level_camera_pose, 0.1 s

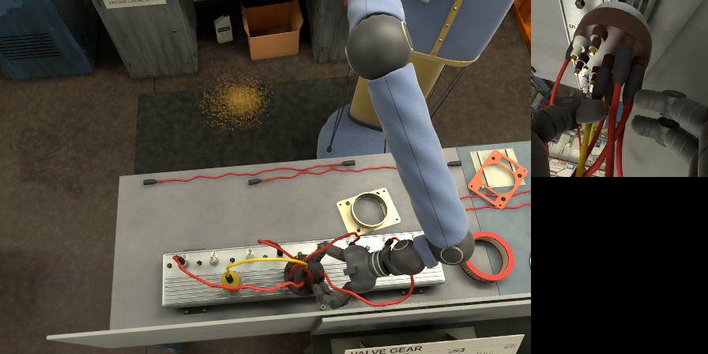R 93 1120 217, -73 69 -4, 22 19 -96, 27, tips 0 -25 159, 15 24 160, -15 24 160. Base. Camera 1350, -3 91 41, 100 3 0
R523780304427569496522519404027t500500500i500500500m500500500 B500500500

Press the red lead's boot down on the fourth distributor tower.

R524783303430572500522521405027
